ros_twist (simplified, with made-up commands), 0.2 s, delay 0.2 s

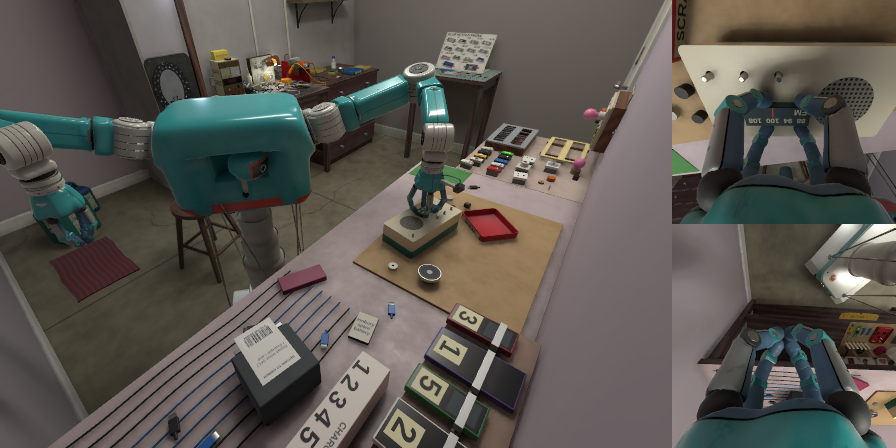R 369 -318 177, 0 1 -100, 3 100 1, 5, tips 0 -9 124, 9 0 124, 0 9 123, -9 0 123. L 295 516 83, 1 0 -100, 96 -28 1, 37, tips 0 25 124, 26 0 124, 0 -26 124, -26 0 124. Base. Camera 984 138 598, -79 13 -60, 18 98 -2

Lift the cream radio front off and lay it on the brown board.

right_twist: {linear: {x: 0.000, y: 0.000, z: 0.000}, angular: {x: 0.00, y: 0.00, z: 0.00}}
right_gripper: {position: 0.004}
right_thumb: {thumb_x: 0.000, thumb_y: 0.000, thumb_z: 0.000}
right_index: {index_x: 0.000, index_y: 0.000, index_z: 0.000}
right_middle: {middle_x: 0.000, middle_y: 0.000, middle_z: 0.000}
right_ring: {ring_x: 0.000, ring_y: 0.000, ring_z: 0.000}
left_twist: {linear: {x: 0.000, y: 0.000, z: 0.000}, angular: {x: 0.00, y: 0.00, z: 0.00}}
left_gripper: {position: 0.019}
left_thumb: {thumb_x: 0.000, thumb_y: -0.045, thumb_z: -0.028}
left_index: {index_x: -0.063, index_y: 0.000, index_z: -0.038}
left_middle: {middle_x: 0.000, middle_y: 0.061, middle_z: -0.037}
left_ring: {ring_x: 0.064, ring_y: 0.000, ring_z: -0.042}
cmd_vel: {linear: {x: 0.000, y: 0.000}, angular: {z: 0.00}}
